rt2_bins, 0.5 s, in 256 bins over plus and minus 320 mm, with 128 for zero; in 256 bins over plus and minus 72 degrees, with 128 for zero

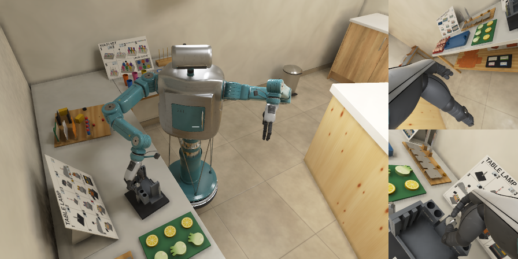R 641 -158 142, 5 12 -99, 90 -45 0, 12, tips 16 23 107, 19 56 109, 6 45 63. L 309 420 302, 0 0 -100, -100 0 0, 96, tips 15 12 123, 21 -106 124, 4 -106 125. Base. Camera 1310 196 1129, -75 -10 -66, -15 99 3

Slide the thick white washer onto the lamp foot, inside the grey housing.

0 128 127 132 128 128 128 212 128 126 129 127 132 130 128 128 128 128 128 128 128 128 128 0 128 128 128 128 128 128 128 128 128 128 128 128
